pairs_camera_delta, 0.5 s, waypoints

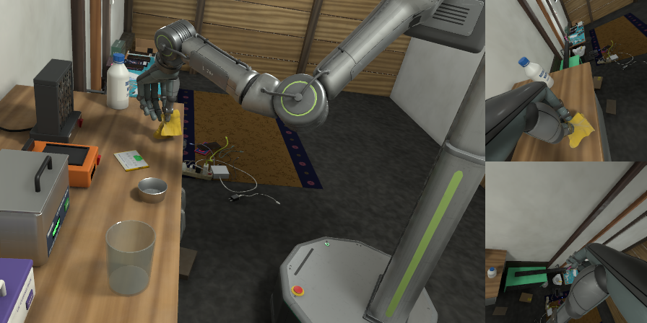R 116 -1063 1077, -16 85 50, -86 -37 36, 114, tips 18 -13 147, 25 124 148, 5 125 149, -15 125 145, -33 123 122. L -209 -128 1137, -5 90 44, 56 39 -73, 0, tips 17 -46 148, 24 -62 150, 4 -57 150, -15 -58 145, -33 -60 130. Camera 1365, 17 -85 -50

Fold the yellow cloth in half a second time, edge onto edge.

R: position x=+1 y=+0 z=+0 rotation rx=+0.0 ry=+0.0 rz=+0.1 | L: position x=+20 y=+1 z=-3 rotation rx=-1.2 ry=-16.1 rz=-15.0 thumb thumb_x=+4 thumb_y=-28 thumb_z=-12 index index_x=-1 index_y=+17 index_z=-7 middle middle_x=+1 middle_y=+8 middle_z=-4 ring ring_x=+0 ring_y=-1 ring_z=+0 little little_x=+0 little_y=-1 little_z=+0
